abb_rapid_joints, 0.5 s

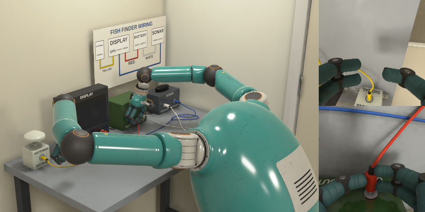R joints 115 60 -79 76 95 -76 -53, 660 -187 36, 18 11 -98, -10 99 10, 8, tips 0 -14 129, 12 10 131, -12 11 131. L joints 109 97 -70 110 105 -76 -51, 516 316 98, 20 -18 -96, 2 98 -18, 27, tips 0 22 129, 12 -22 131, -12 -22 131. Torso joints 356. Base. Camera -684 1293 869, 59 -73 -35, -77 -63 1
T_ROB_R: MoveAbsJ [114.7,59.7,-78.6,75.9,94.6,-76.3,-53.2], vmax, fine, tool0;
T_ROB_R: g_MoveTo 7.9;
T_ROB_R: Set_thumb [0.0,-14.5,128.8];
T_ROB_R: Set_index [11.5,10.0,131.0];
T_ROB_R: Set_middle [-11.5,10.9,131.0];
T_ROB_L: MoveAbsJ [109.2,97.1,-70.5,109.5,104.9,-76.0,-51.1], vmax, fine, tool0;
T_ROB_L: g_MoveTo 27.1;
T_ROB_L: Set_thumb [0.0,22.4,129.3];
T_ROB_L: Set_index [11.5,-21.9,130.6];
T_ROB_L: Set_middle [-11.5,-21.6,130.5];
Set_torso [356.4];
Set_base [0.0,0.0,0.0];

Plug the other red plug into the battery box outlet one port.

T_ROB_R: MoveAbsJ [114.9,57.0,-78.2,69.9,94.6,-76.4,-56.4], vmax, fine, tool0;
T_ROB_R: g_MoveTo 0.0;
T_ROB_R: Set_thumb [0.0,4.6,115.9];
T_ROB_R: Set_index [11.5,-6.9,119.9];
T_ROB_R: Set_middle [-11.5,-6.1,120.3];
T_ROB_L: MoveAbsJ [109.1,96.9,-70.5,109.2,104.9,-76.0,-51.3], vmax, fine, tool0;
T_ROB_L: g_MoveTo 27.3;
T_ROB_L: Set_thumb [0.0,22.3,129.3];
T_ROB_L: Set_index [11.5,-22.3,130.9];
T_ROB_L: Set_middle [-11.5,-21.5,130.6];
Set_base [-0.2,0.0,0.0];
